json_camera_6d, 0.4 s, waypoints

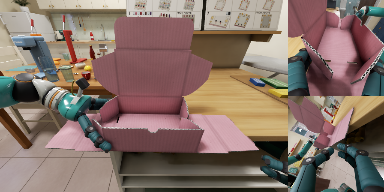R 267 144 221, -76 -17 63, 46 54 70, 8, tips 0 -13 145, 12 12 146, -12 12 146. L -78 73 315, 90 40 20, 0 45 -89, 126, tips 0 88 138, 12 -65 148, -12 -66 147. Base. Head 0 30. Camera 1066, 0 -87 -50
{"right": {"position": [0.267, 0.144, 0.221], "rotation": [0.462, -0.825, 0.325, 0.465, 0.537, 0.704], "gripper": 0.008, "thumb": [0.000, -0.013, 0.145], "index": [0.012, 0.012, 0.146], "middle": [-0.012, 0.012, 0.146]}, "left": {"position": [-0.078, 0.073, 0.315], "rotation": [0.443, -0.800, -0.404, -0.001, 0.450, -0.893], "gripper": 0.126, "thumb": [0.000, 0.088, 0.138], "index": [0.012, -0.065, 0.148], "middle": [-0.012, -0.066, 0.147]}, "base": [0.000, 0.000, 0.000], "head": [-0.002, 0.522]}

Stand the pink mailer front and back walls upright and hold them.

{"right": {"position": [0.264, 0.173, 0.243], "rotation": [0.757, -0.415, 0.505, 0.029, 0.793, 0.608], "gripper": 0.008, "thumb": [0.000, -0.013, 0.145], "index": [0.012, 0.012, 0.147], "middle": [-0.012, 0.012, 0.146]}, "left": {"position": [-0.079, 0.073, 0.315], "rotation": [0.446, -0.799, -0.403, -0.002, 0.450, -0.893], "gripper": 0.122, "thumb": [0.000, 0.063, 0.148], "index": [0.012, -0.054, 0.150], "middle": [-0.012, -0.031, 0.149]}, "base": [0.000, 0.000, 0.000], "head": [-0.001, 0.522]}
